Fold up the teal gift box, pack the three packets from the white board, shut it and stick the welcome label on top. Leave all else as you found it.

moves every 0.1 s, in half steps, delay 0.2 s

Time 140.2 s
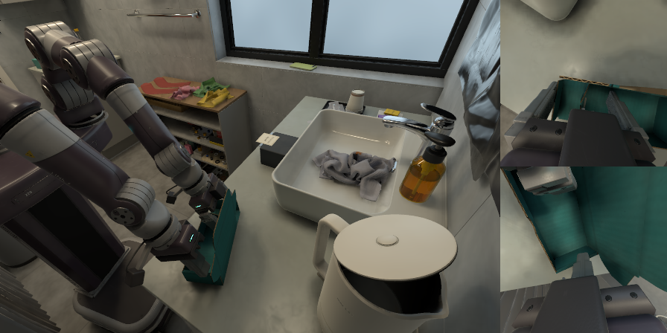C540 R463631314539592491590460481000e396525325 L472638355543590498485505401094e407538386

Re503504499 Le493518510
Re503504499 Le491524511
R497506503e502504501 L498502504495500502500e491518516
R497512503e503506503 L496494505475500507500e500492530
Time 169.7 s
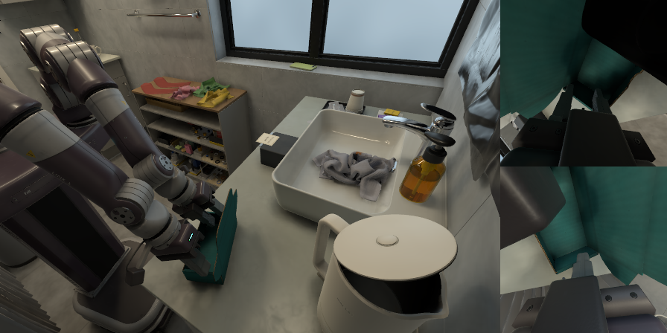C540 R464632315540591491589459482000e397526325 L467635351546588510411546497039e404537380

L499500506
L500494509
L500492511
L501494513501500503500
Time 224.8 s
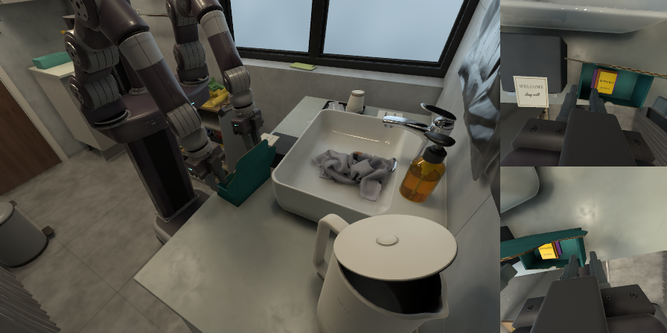C540 R467625374519598507438517423024e422511393 L493622409516598487436500423026e458516458

R520498509501498498500 L519498511 B495493497
R518498508 L518500510 B495493498
R516498507 L514498508500498500500 B496494498
R515498506 L512498507 B496495498
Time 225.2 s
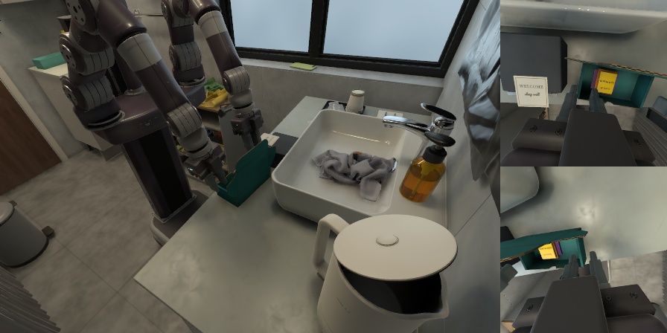C540 R467625374519598507439518423024e420513393 L493622409517598487437500423026e456516458

R510498507 L510498507 B497496498
R508498506 L509500508 B498496499
R507498505 L507498505 B498497499
R505498502500498500500 L505498504
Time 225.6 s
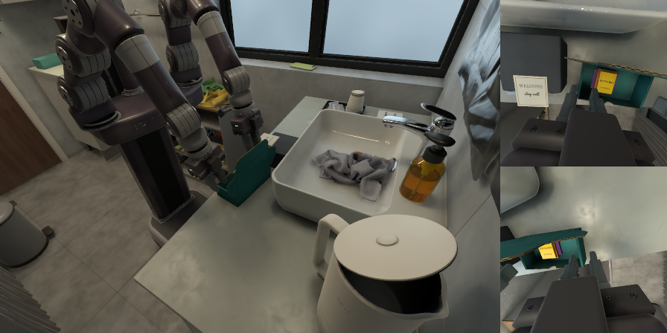C540 R467625374519598507439518423024e419513393 L493622409516598487437500422026e455516457

B499499499
R501498503
hold
hold
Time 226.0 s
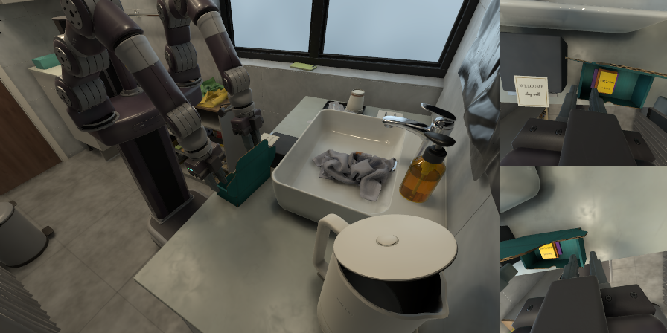C540 R467625374519598507439518423024e418514393 L493622409516598487437500423026e455516457

R492488494491464490500 L507522503500502509500
R483478488483426479496 L515546506504502515497
R479472482479410473500 L511558505
R479474482479410473496 L504558502504500500500
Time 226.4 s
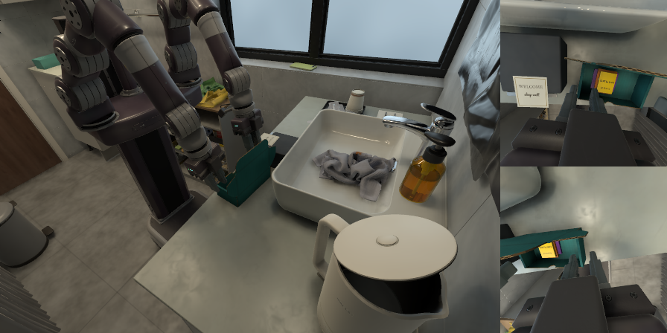C540 R466624374521598507447518417024e417513392 L494623409514598487436499423026e456517456

R484472482479408473500 L497554501503500497500
R487472479478406475496 L497546501
R499476473478406475500 L499526502
R510480467478410475497 L499508502501500498496
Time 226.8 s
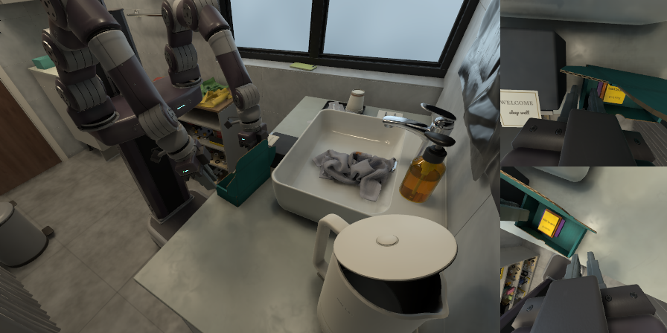C540 R463619370534594511510508401016e410509390 L495635410510599491436499423023e461526452

R522486459482424477500
R532492453486440483500 L499498502500500500496
R543498451491466490500 L499498502
R552502457 L499498502500500500496
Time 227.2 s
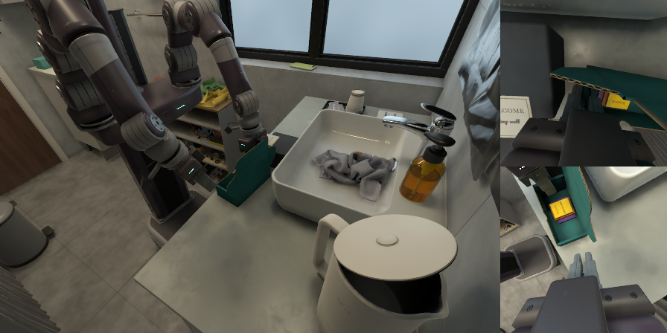C540 R465615362540589522569486429008e408514382 L495639410511599492436500423015e462528450

R543510482
R531520509498500499503 L499498502498500499497
R521526527500500500503
R514526532500502500497 L499498502500500500500
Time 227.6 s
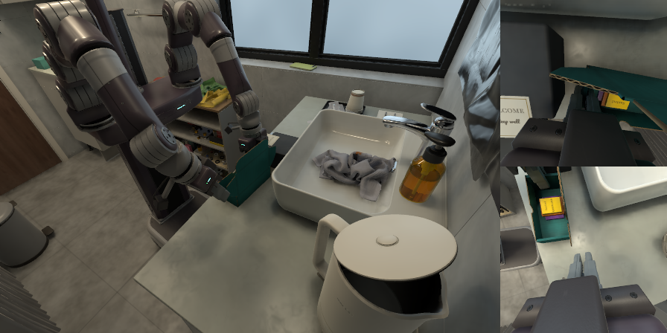C540 R474616355540588524576483437008e412520378 L495639410511599492436500423011e462528450

R496516533 L499498502
R480506535498500499512
R480502539
R492500542500500500521
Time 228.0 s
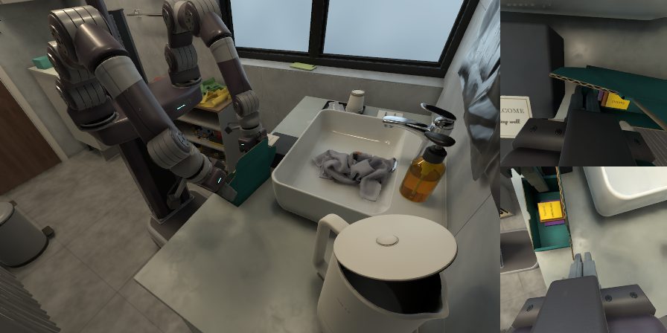C540 R476621361540588524576483437006e415521381 L495639410511599491436500423010e462528451

R507500544
R517500545
R524500539
R527498527500500500496
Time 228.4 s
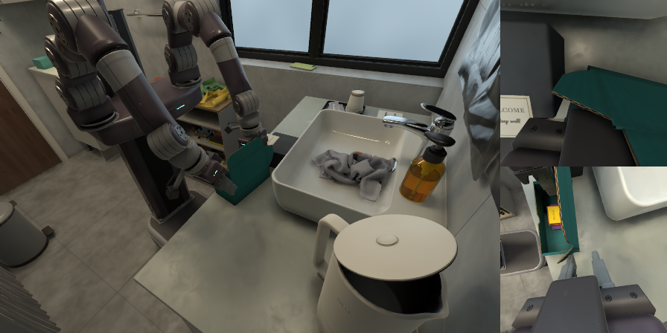C540 R475621368540589524576482437032e415518384 L495639410511599491436500423009e462528451

R525496518
R522498510501500498496
R514498502
R508496497500500500496
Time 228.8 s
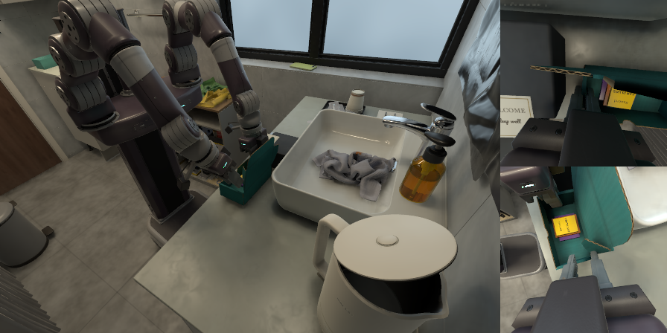C540 R480622374540589523576483437028e418519388 L495639410510599491437500422010e462528451

R503496497500500500500
R503498499500500500496
R500498500
R499498502501500498496
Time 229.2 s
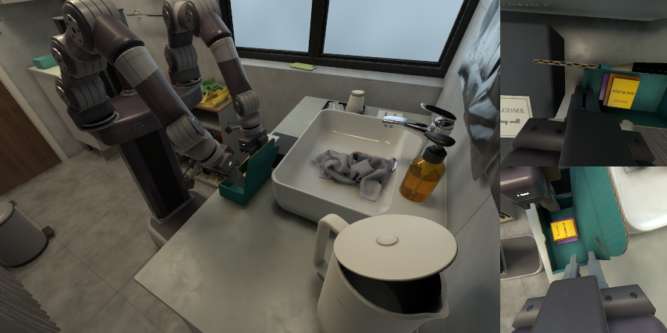C540 R482621374540589524576483437016e419520388 L495639410511599491437500423010e462528450

hold
R497498501500500500497
hold
R500498500498500499497
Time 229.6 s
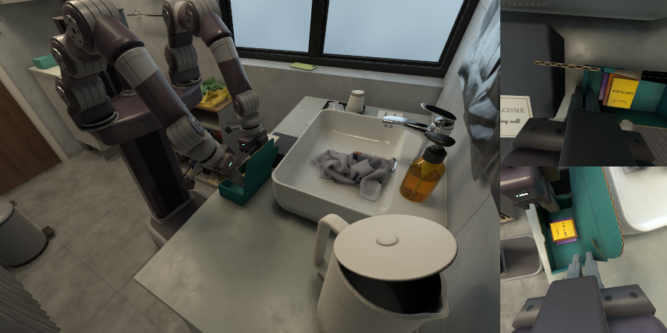C540 R482621374540588524576483437011e419520387 L495639410511599491437500423010e462528451

hold
R499498502500500500500
hold
hold
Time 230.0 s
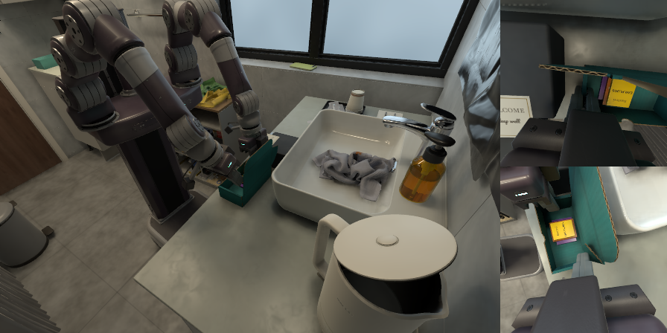C540 R482621374540589524576482437000e419520387 L495639410511599491436500423009e462528451

hold
hold
R497498501
L497498501
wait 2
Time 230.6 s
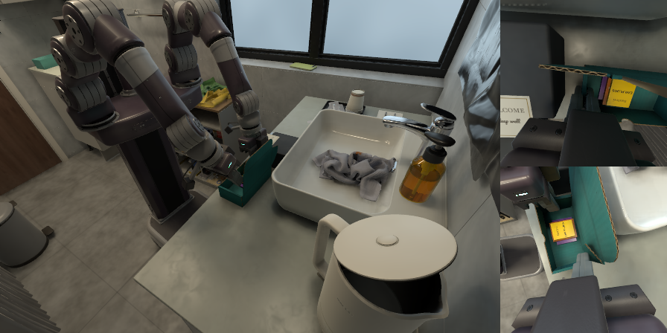C540 R482621374540589524576483437000e419520387 L495639410511599491436500423009e462528451

hold
R488498501
R477498498
R465498489
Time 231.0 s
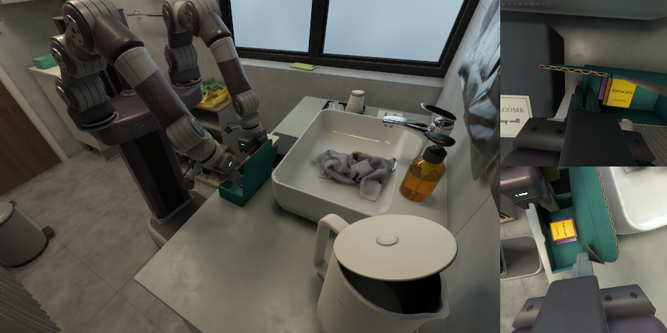C540 R481621374540589524576483437000e418520387 L495639410511599491436500423009e462528450

R460498476
R456498465
R460500463
R475500478
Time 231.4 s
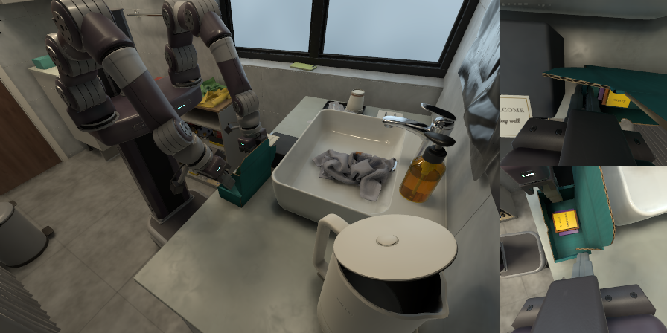C540 R475621370540588524576483437000e416518386 L495639410511599491436500423009e462528450

R490498493
hold
R499498502
hold
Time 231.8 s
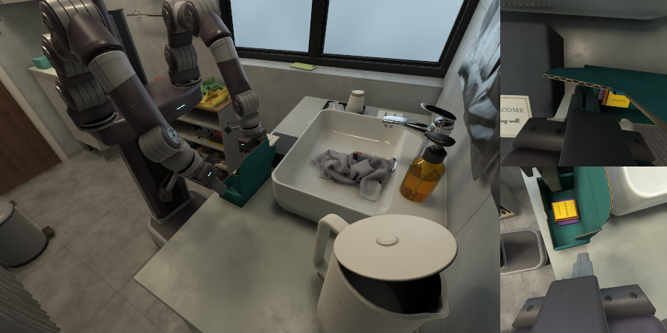C540 R471621366540588524576483437000e413518382 L495639410511599491436500423009e462528451

R503498497
R515498487
R523496482500500500540
R520498494500500500540
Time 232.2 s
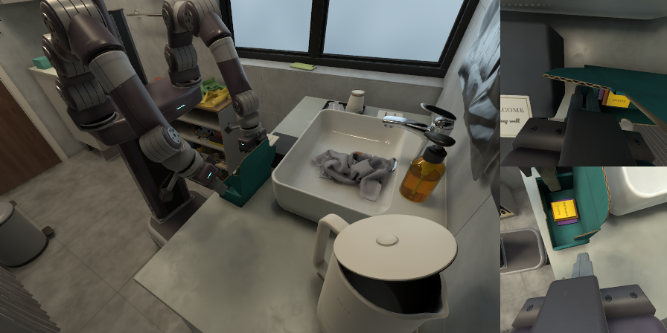C540 R472621365540589524576483437000e413519382 L495639410511599491436500423009e462528450

R517498512498500499536
R518498528
R523498536
R521498536
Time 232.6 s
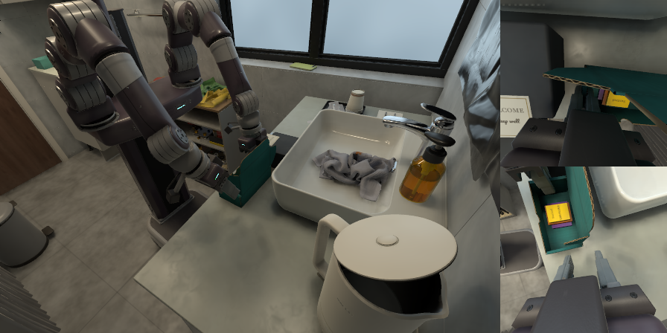C540 R476621366540589524576483437043e415520383 L495639410511599491436500423009e462528451

R520498529500500500496
R522498525
R522500520501500498496
R518500514501500498496
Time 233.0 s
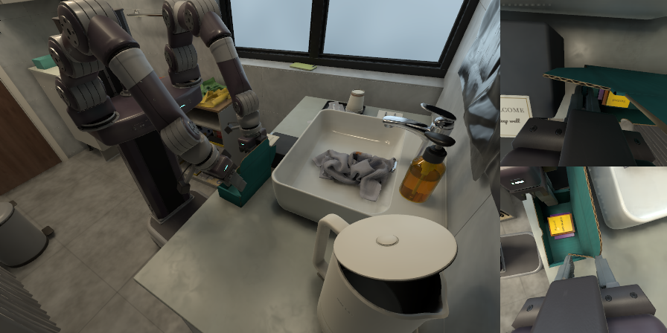C540 R481621371540589523576483437039e417520386 L495639410511599491436500423009e462528450

R512500507500500500496
R507498503500500500496
R504498502500500500496
R500498500500500500496
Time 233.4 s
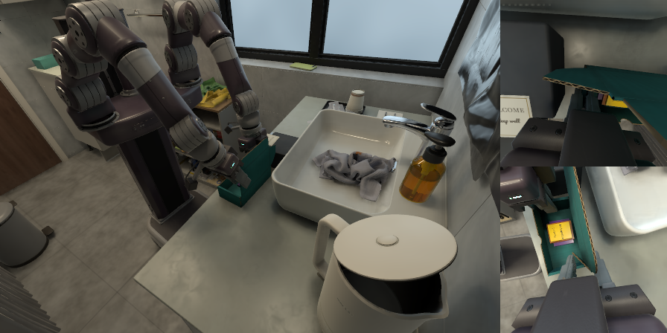C540 R484622374540589524576483437031e420521388 L495639410511599491436500423009e462528451

R500500500500500500496
R499498502500500500496
R499498502500500500496
R497498501500500500496
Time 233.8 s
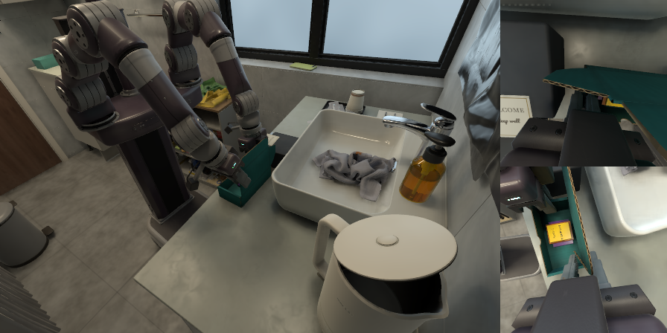C540 R485622373540589524576483437023e420521387 L495639410511599491436500423009e462528450

R497498501500500500496
R499498502500500500496
R499498502501500498496
R499498502499500497496
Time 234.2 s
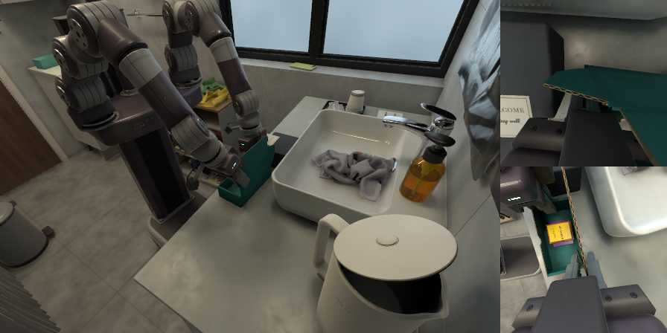C540 R485622373539589524576483437015e420521387 L495639410511599491436500423009e462528451

hold
R500498500500500500497
hold
R501498498498502499497 L497500503
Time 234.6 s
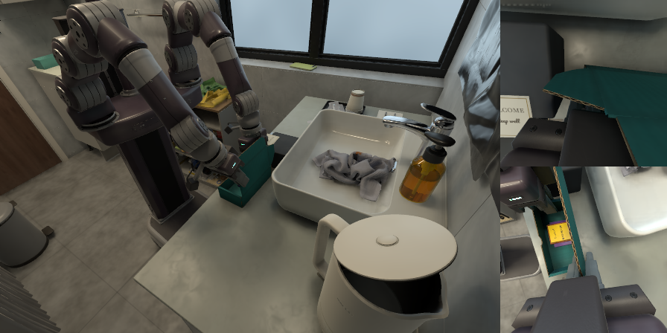C540 R484622374540588524576483438010e420521387 L495639410511599491436500423009e462528450

hold
hold
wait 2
L497500503500502500514
hold
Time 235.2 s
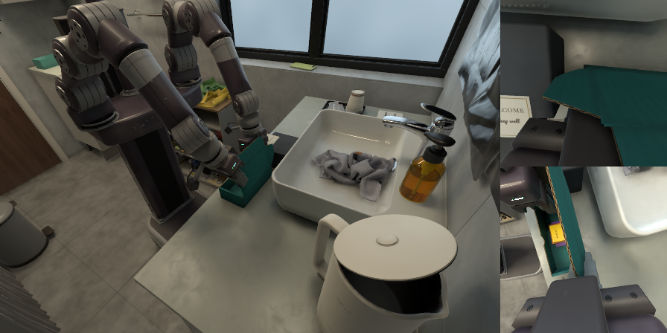C540 R484622374539589525577484438008e420522387 L495639410511599491437500423009e462528450

hold
hold
L497484503
L492444508
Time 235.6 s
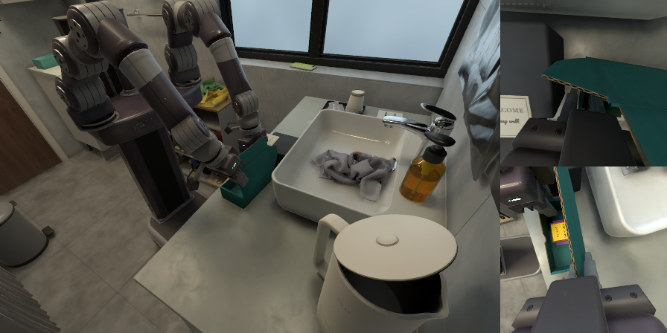C540 R485622373540589524576483437007e420522387 L495639410511599491436500423023e462528450

L489412510
L491412516
L497434521498512499500
L510456526493548497500
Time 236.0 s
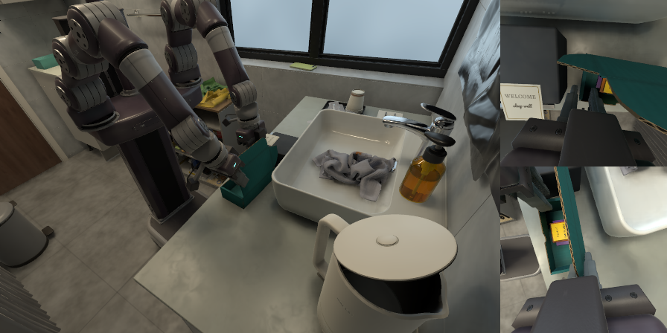C540 R485622373540589524576483437007e420522387 L494629411511599491436500423023e459521454

L520470529488584493496
L527476529485600489500
L529478528483604488496
L535478520483608488500
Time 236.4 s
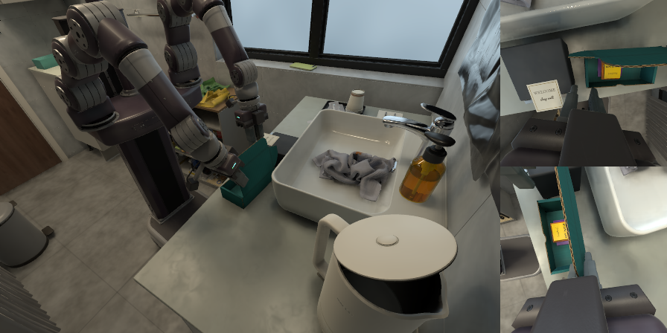C540 R485622373540589524576483437007e420522387 L496619415509598482416498446020e457513462

L542482510483612488496
L553486495483604488500
L561492481485588489497
L564496469491556492500
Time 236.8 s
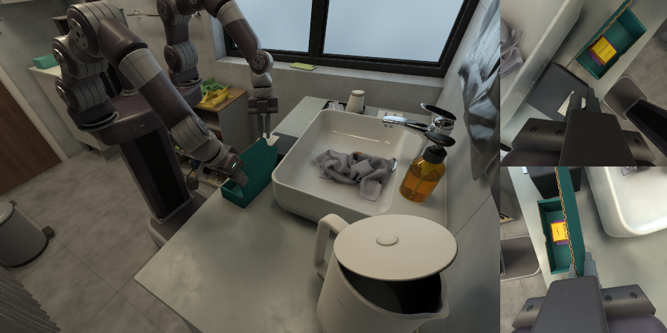C540 R485622374540589524576483437007e420522387 L503615419496594467402503520012e463515470

L558500462
L539500471
hold
hold
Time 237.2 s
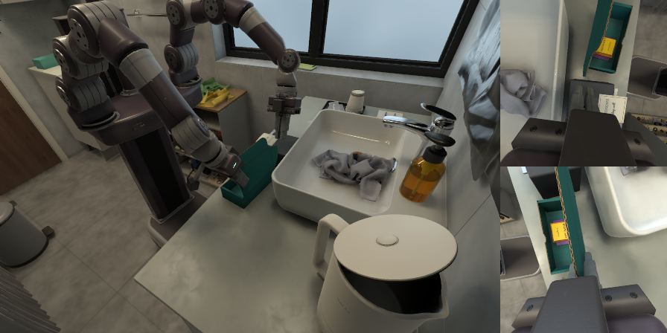C540 R485622373540589524576483437007e420522387 L516614413485592464419510558008e475525467

L497498501500500500503
L498498499500500500503
L498498499500500500497
L497498501
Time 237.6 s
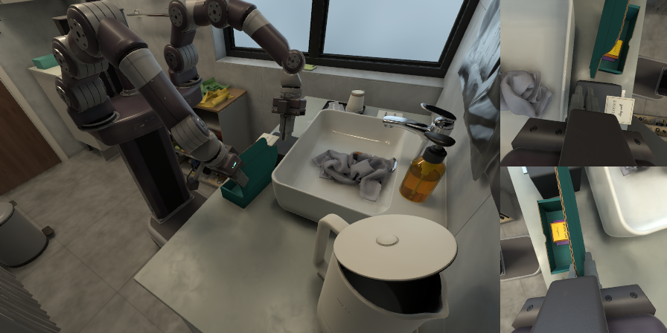C540 R485622374540589524576483437007e420521387 L518614412486592464419510558011e476526466

L497502497496502500500
L494510484487506501500
L490518474478508501500
L482522470478508501500
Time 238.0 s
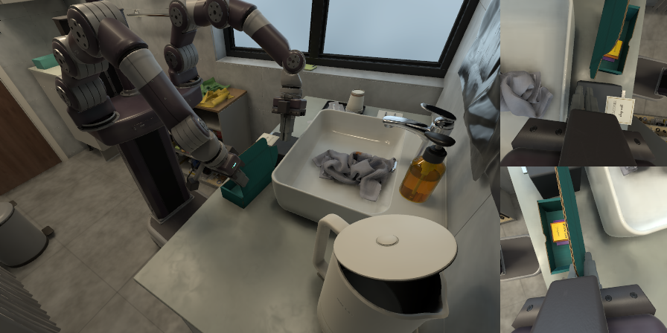C540 R485622374540589524576483437007e420522387 L518615411485591462420512559006e476527466

L479520478482506501500
Re500502500 L474512495e498500499
L474506508497502501514
L476502505
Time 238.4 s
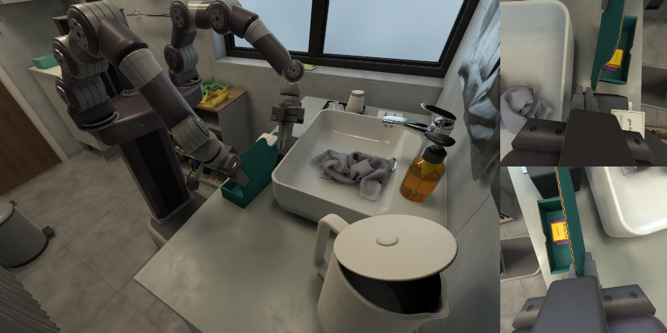C540 R485622374540589524576483437007e420522387 L515619406482586452423518561006e477531465

L478502499500500500516
L479502493
L476504490500500500508
L471506481
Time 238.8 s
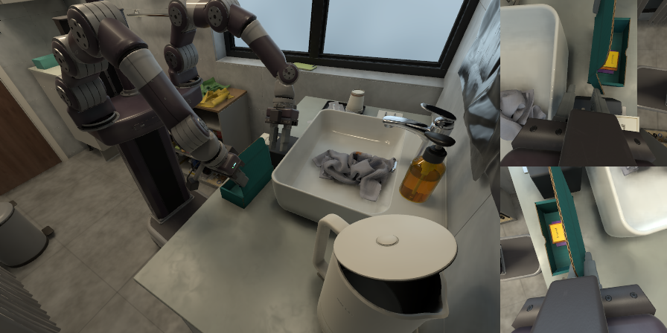C540 R485622374540589524576483437008e420522387 L510620406482585451423519561033e475528466

L470506474
L473502471
L478498471500500500496
L484496476
